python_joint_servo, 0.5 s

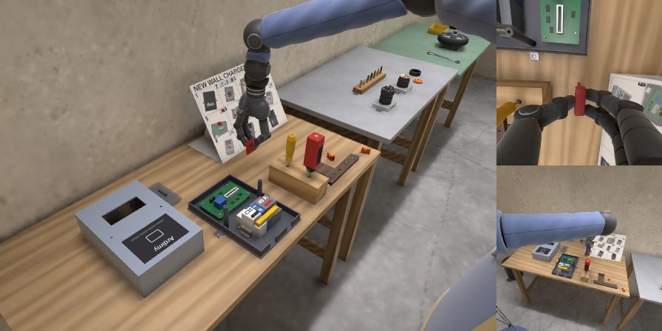R joints 87 55 -111 74 -64 3 112, 831 -594 128, 5 -1 -100, 100 -1 5, 11, tips 0 -17 175, 15 17 177, -15 17 177. Torso joints 924. Base. Camera 202 212 790, 50 -63 -60, -77 -64 2
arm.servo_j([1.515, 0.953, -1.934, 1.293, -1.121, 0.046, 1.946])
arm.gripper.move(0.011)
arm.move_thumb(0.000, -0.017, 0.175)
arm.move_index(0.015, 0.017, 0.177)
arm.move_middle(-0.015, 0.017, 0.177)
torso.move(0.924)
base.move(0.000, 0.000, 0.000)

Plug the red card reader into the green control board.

arm.servo_j([1.483, 0.910, -1.890, 1.494, -1.138, -0.063, 2.167])
arm.gripper.move(0.000)
arm.move_thumb(0.000, 0.014, 0.159)
arm.move_index(0.015, -0.008, 0.166)
arm.move_middle(-0.015, -0.006, 0.167)
